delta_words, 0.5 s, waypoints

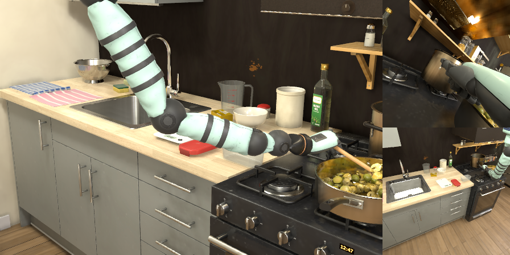R 444 519 1388, 59 74 32, 72 -66 21, 0, tips 65 95 79, 22 46 56, 5 45 54, -12 42 49, -28 43 51. Base. Camera 1530, 0 30 96, 100 0 0

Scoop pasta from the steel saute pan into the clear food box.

R left 5 down 5 away 11 tipnear 7 tipright 3t500500500i500502499m500502498r500502498l500501500 B500501499
